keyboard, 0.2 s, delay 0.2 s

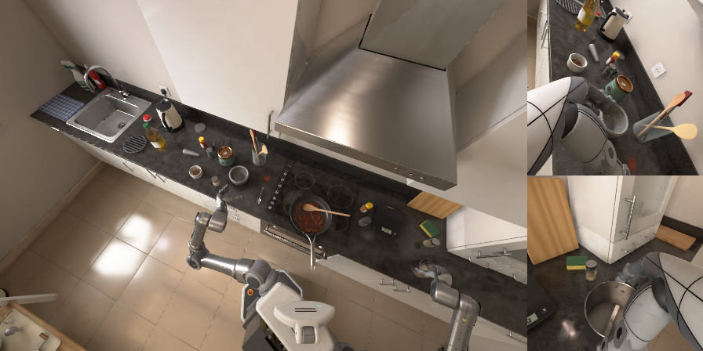R 860 1100 43, -1 90 43, 100 0 3, 80, tips 11 4 134, 25 99 136, 7 101 135, -12 96 131. L -144 1038 434, 66 37 66, 76 -32 -57, 104, tips 9 10 133, 25 -112 135, 6 -113 135, -11 -113 131. Base. Camera 1338, 2 89 46, 100 -2 0

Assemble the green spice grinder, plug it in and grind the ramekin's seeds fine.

R> x15
